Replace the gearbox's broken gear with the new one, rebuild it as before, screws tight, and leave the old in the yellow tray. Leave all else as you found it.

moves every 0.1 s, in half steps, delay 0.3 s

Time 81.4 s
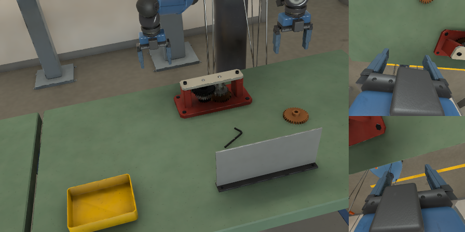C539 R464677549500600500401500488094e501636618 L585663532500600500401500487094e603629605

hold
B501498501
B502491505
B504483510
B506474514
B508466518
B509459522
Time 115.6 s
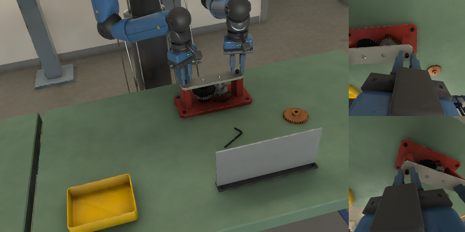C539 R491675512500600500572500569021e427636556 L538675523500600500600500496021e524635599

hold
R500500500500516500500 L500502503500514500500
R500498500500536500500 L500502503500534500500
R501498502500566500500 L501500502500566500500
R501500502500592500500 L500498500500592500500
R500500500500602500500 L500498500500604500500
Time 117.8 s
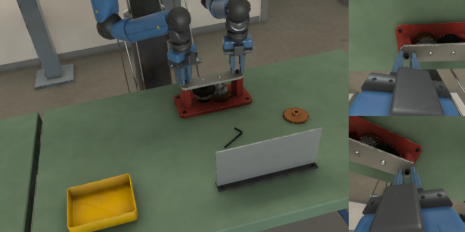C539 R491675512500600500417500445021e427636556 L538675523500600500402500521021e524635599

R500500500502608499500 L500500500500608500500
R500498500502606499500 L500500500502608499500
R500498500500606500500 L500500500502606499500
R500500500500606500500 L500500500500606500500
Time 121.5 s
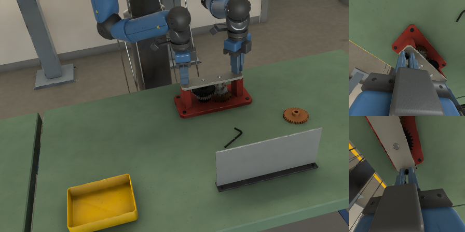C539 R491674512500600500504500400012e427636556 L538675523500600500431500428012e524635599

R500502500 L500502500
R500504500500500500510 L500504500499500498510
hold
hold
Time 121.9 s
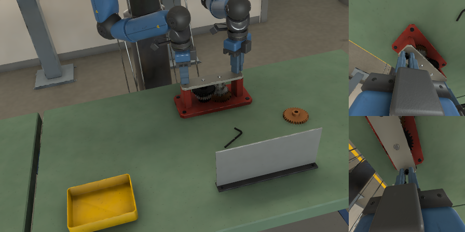C539 R491674512501600499503499400012e427636556 L538675523500600500431500428013e524635599

hold
hold
hold
L500498500500500500540
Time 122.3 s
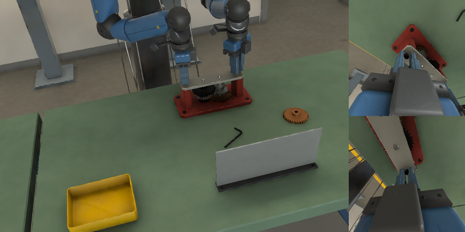C539 R491675512501600500503500400022e427636556 L538675523501600500431500428022e524635599

L501488502500500500540
R500498500500500500540 L503478500500502500540
R500490500500500500540 L507478502500516500540
R503482500500500500530 L513484503500534500532
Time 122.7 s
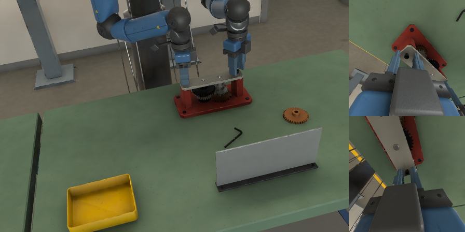C539 R491675512501600500503500400022e427636556 L538674523501600500430500428050e524635599

R515478503500498500500 L521490504501556502500
R532480507500492500500 L528496506501572502500
R557486513500486500500 L530500509500582500500
R575496516500482500500 L529502507500588500500
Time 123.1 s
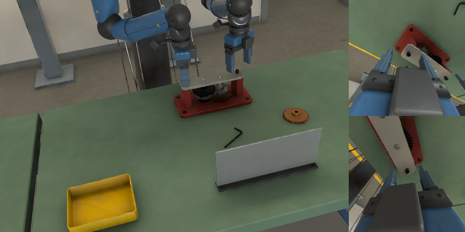C539 R492671513501600500504500400062e428636555 L541670523500600500415500448089e525635598

R579506518500482500500 L529502507500588500500
R574516517500484500500 L529504507500588500500
R551526512500488500500 L528504506499590498500
R524534507 L528502506499588498500
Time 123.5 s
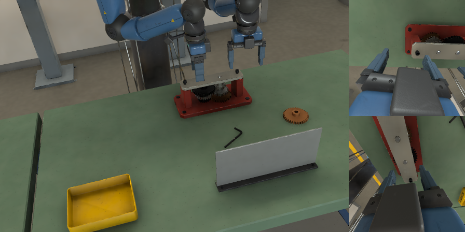C539 R507671516500600500516500401066e438635550 L547670525500600500400500510094e526635598

R507530502 L526502507502588499500
R500520500 L526502507502588499500
R500510500 L528502506500580500500
R500504500500498500475 L525502505500568500500
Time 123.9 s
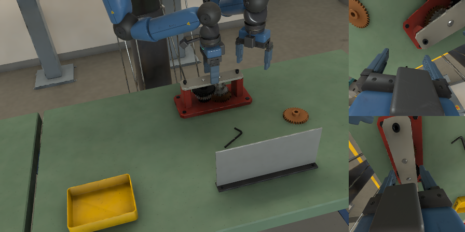C539 R515677518500600500521500402066e443635549 L554671526500600500429500570094e526635598

L519502505499548498500
R500500500500500500500 L513502503499530498500
L505500503500514500500
R498498501
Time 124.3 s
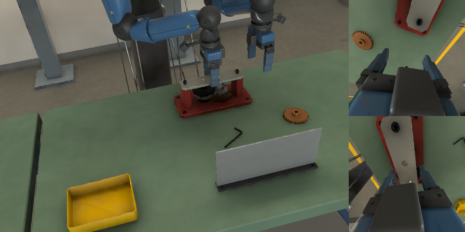C539 R515678517500600500522500402066e442635549 L559672528500600500472500596094e527635598

hold
hold
hold
hold
R498492501
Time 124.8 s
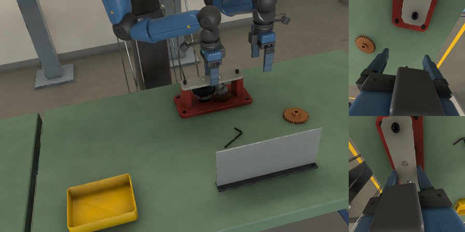C539 R515679518500600500522500402052e442635549 L560672528500600500478500598094e527635598

R500488500
R500482500
R500476500
R500474500
R498474501
R498482501
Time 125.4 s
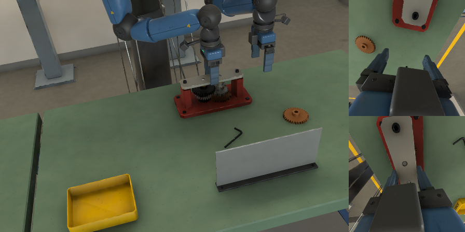C539 R515676518500600500522500402052e443635549 L560672528500600500478500597094e527635598

R500484500
hold
hold
hold
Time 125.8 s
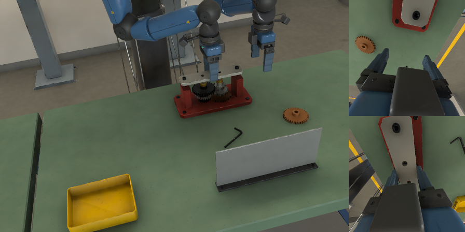C539 R514673518500600500522500402052e443635549 L560672528500600500478500597094e527635598

hold
L498498501
hold
L498498501
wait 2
R494488492
R485482479 L496500501
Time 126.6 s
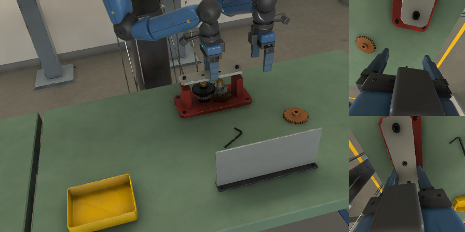C539 R514673517500600500522500402052e443635548 L560672528500600500478500597094e527635598

R466488453 L485502497
R450500430 L469502494
R440508417 L440506487
R439512413 L415508482
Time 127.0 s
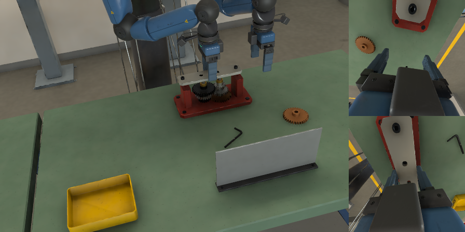C539 R511672512500600500522500402052e442635548 L558672528500600500478500598094e527635598

R438512411 L401510480
R439514413 L397512478
R445526421 L397512478
R454542434 L397514478
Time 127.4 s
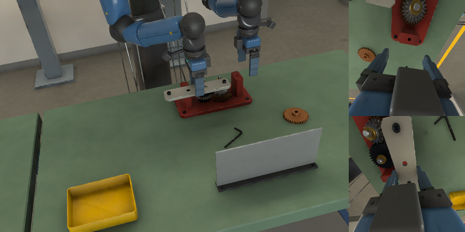C539 R498675493500600500522500402052e440635545 L542674524501600500478500598094e525635600

R468568454 L399518477
R480584472 L403524479500502500500
R491576489 L425532484
R499554498 L451536491
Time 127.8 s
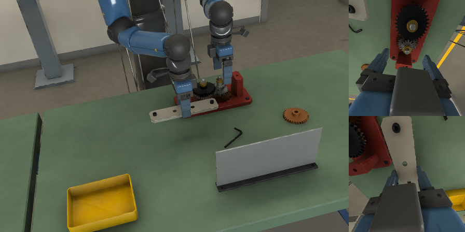C539 R488686478500600500522500402052e439634542 L519678519501600500478500597094e522635597

R501532502 L476532496
R503520503500500500511 L493524501
R501508502 L501514502
R501500502
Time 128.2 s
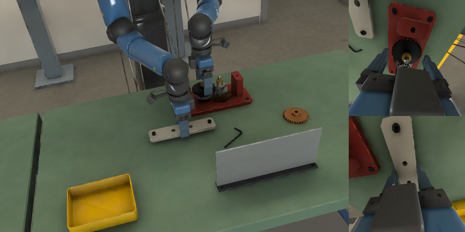C539 R486701477500600500522500402052e439634541 L507685516501600500479500598094e520635594

hold
hold
hold
L500498500500500500479
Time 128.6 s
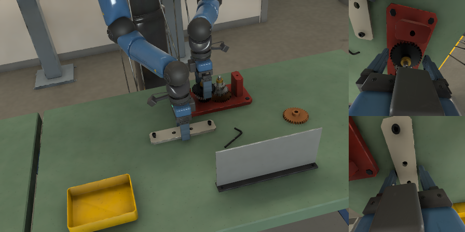C539 R487701477500600500522500402063e439634541 L507687516501600500479500598094e520635595

hold
hold
hold
hold
L500500503501500502500
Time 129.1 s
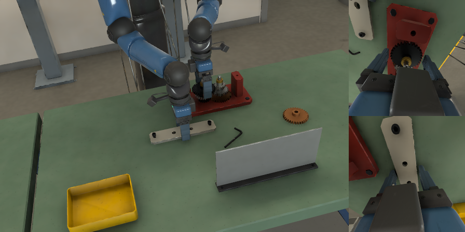C539 R486702477500600500522500402063e439634541 L507687516501600500479500598094e520635595

R500498500500500500515
R500486500
R498472504
R490456519
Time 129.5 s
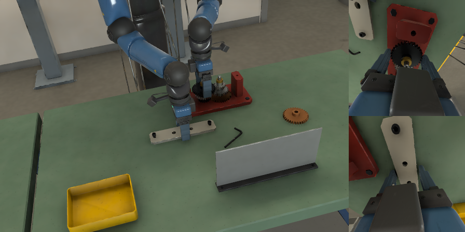C539 R486702477500600500522500402063e439634541 L507687516500600500479500598084e520635595

R481442536
R470438555 L498492501
R462440567 L498482501
R457442574 L498460501
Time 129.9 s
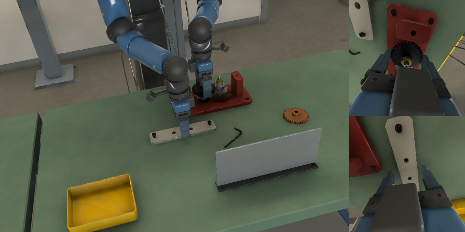C539 R485694479500600500522500402078e436635545 L507687516500600500479500598084e520635595

R457446577 L498444501
R458450575 L498444501
R462454570 L498456501
R472466551 L500476503
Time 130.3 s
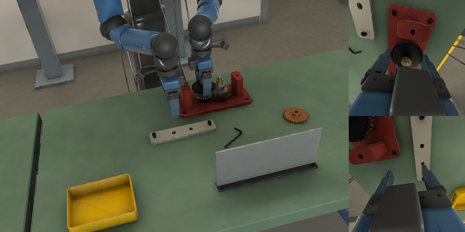C539 R477681494500600500522499402078e427636558 L507681516500600500479500598084e520635594

R483480530 L500490500
R491492515
hold
hold
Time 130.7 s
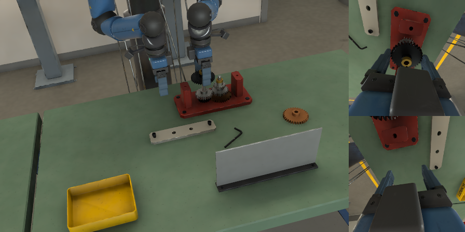C539 R470673507500600499522499402078e419635566 L507674516500600500479500598084e520635593

hold
L510488502
R501500502 L525480508
R514500504 L553480514
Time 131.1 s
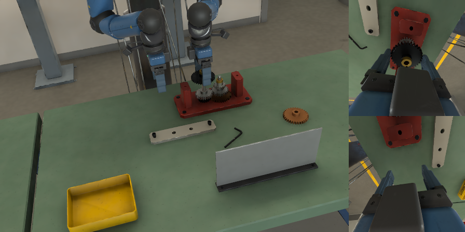C539 R469672507500600500522500402078e419635566 L507674516500600500479500598084e520635593

R532502507 L582484518
R560508513 L599490523
R583512520 L604496523
R596516522 L606500525
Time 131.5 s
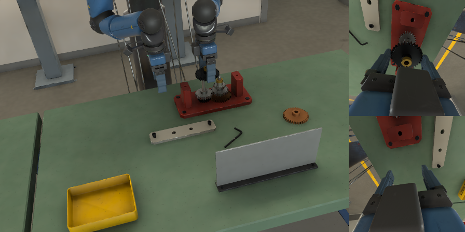C539 R471672508500600500522500402078e420635565 L515671518500600500479500598084e522635595

R599520523 L606502525
R595530521 L601510523
R588544519 L599524523
R563556513 L586548520
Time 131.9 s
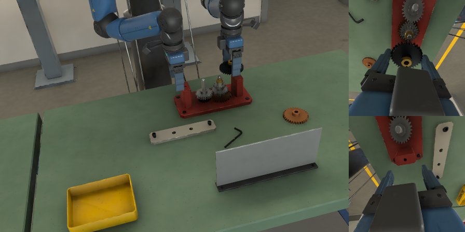C539 R490676512500600500522500402078e428636556 L538671523499600500479500598084e525635598

R536560509 L570570515
R514548504 L547586510
R501530502 L528590506
R497512500 L513576503
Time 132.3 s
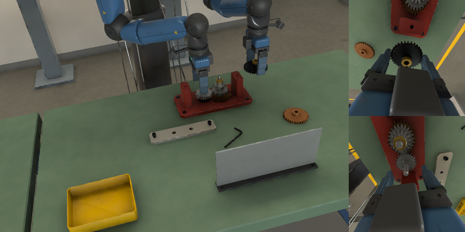C539 R506686516499600500522500402078e436636551 L559679528499600500479500598084e527635599

R497502500499500498475 L504556502499498498500
R498500501 L501534502
R500500503500500500500 L498520501500500500510
L498508501
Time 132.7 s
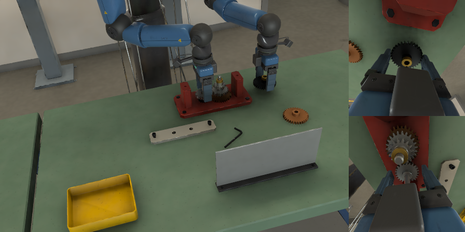C539 R507692516500600500522500402078e435636552 L564697529500600500478500598084e527635599

hold
hold
R500498500 L500498500
R500492500 L500486500
